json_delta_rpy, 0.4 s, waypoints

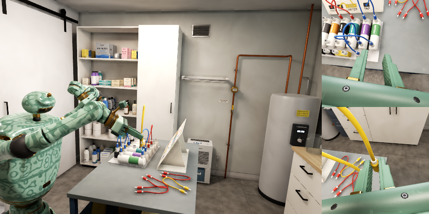R 777 -153 369, 79 34 -51, 40 -92 1, 14. L 372 223 360, 63 21 -75, -6 -95 -31, 28. Base. Camera 1035 -949 642, -21 96 -17, 97 22 4

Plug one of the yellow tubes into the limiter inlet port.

{"right": {"position": {"x": -0.2, "y": 0.4, "z": 0.1}, "grip": 0.00}, "left": {"position": {"x": -0.3, "y": 0.3, "z": 0.0}}, "base": {"forward": 2.7, "left": 47.7, "turn_left": 0.0}}
